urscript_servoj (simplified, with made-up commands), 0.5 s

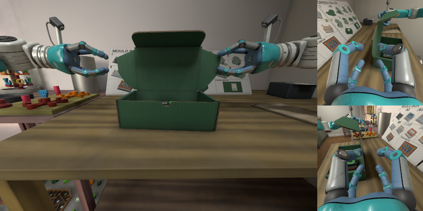R joints 50 71 -44 100 -20 39 -123, 516 -188 157, 26 96 -9, 66 -25 -71, 42, tips 0 -28 123, 27 0 124, 0 27 123, -27 0 124. L joints 44 57 -26 95 -43 50 -109, 523 172 155, 20 -98 -9, -68 -20 70, 42, tips 0 27 123, 27 0 123, 0 -28 123, -28 0 123. Torso joints 389. Base. Head 0 17. Camera 171 0 126, 96 0 -30, 0 -100 0
right: servoj([0.8697, 1.2312, -0.7616, 1.7444, -0.3540, 0.6804, -2.1548])
right: rq_move(170)
right: set_thumb([0.000, -0.028, 0.123])
right: set_index([0.027, 0.000, 0.124])
right: set_middle([0.000, 0.027, 0.123])
right: set_ring([-0.027, 0.000, 0.124])
left: servoj([0.7594, 0.9865, -0.4616, 1.6596, -0.7483, 0.8711, -1.8983])
left: rq_move(171)
left: set_thumb([0.000, 0.027, 0.123])
left: set_index([0.027, 0.000, 0.123])
left: set_middle([0.000, -0.028, 0.123])
left: set_ring([-0.028, 0.000, 0.123])
set_torso([0.389])
set_base([0.000, 0.000, 0.0000])
set_head([-0.0014, 0.2998])

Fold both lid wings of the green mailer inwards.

right: servoj([0.8377, 1.2631, -0.7559, 1.8361, -0.3624, 0.5798, -2.1387])
right: rq_move(230)
right: set_thumb([0.000, -0.019, 0.124])
right: set_index([0.018, 0.000, 0.124])
right: set_middle([0.000, 0.019, 0.123])
right: set_ring([-0.019, 0.000, 0.123])
left: servoj([0.8194, 0.9233, -0.5296, 1.6679, -0.8063, 0.8076, -1.8564])
left: rq_move(190)
left: set_thumb([0.000, 0.023, 0.123])
left: set_index([0.023, 0.000, 0.123])
left: set_middle([0.000, -0.022, 0.123])
left: set_ring([-0.023, 0.000, 0.123])
set_base([0.000, 0.000, 0.0003])
